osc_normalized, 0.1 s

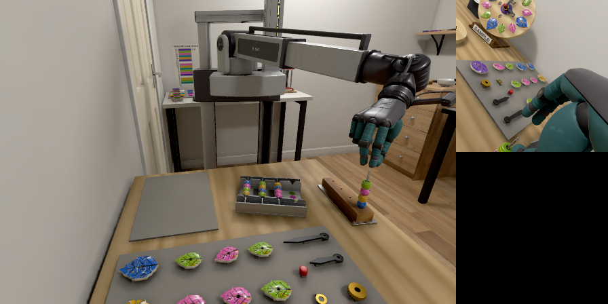R 787 274 150, 23 -20 -95, 59 -75 30, 33, tips 15 21 122, 24 69 123, 6 69 123, -9 31 78, -18 32 70. Camera 1247 -14 372, -92 -3 -40, -2 100 -2

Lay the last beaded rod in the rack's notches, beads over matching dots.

[0.000, 0.000, 0.000, -0.076, 0.045, 0.067, 0.37, 0.000, 0.000, 0.000, 0.000, 0.009, 0.003, 0.000, 0.010, 0.003, 0.000, 0.000, 0.000, 0.000, 0.000, 0.000]
